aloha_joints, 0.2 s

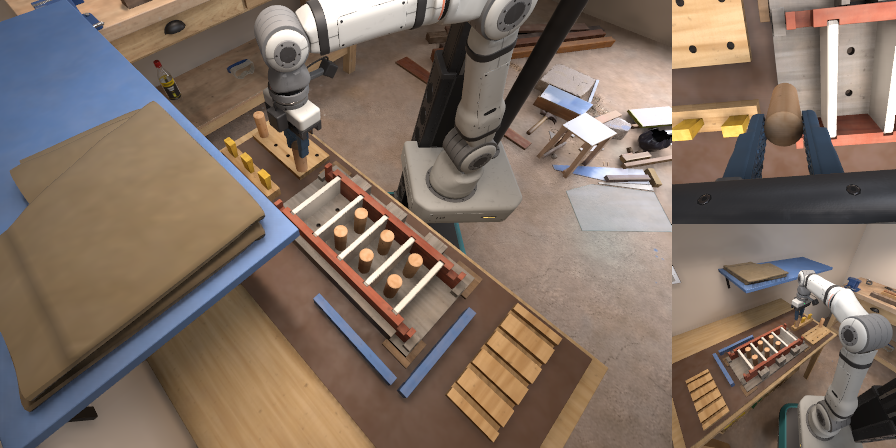R joints 72 10 85 0 84 -25, 205 -459 195, 0 -1 -100, 74 67 -1, 28. Torso joints 300. Base. Camera 671 -382 683, -49 0 -87, 2 100 -1
[1.262, 0.177, 1.491, -0.007, 1.466, -0.428, 0.26, 0.300, 0.000, 0.000, 0.000]

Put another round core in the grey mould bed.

[1.146, 0.184, 1.512, -0.001, 1.439, -0.313, 0.01, 0.300, 0.000, 0.000, 0.000]
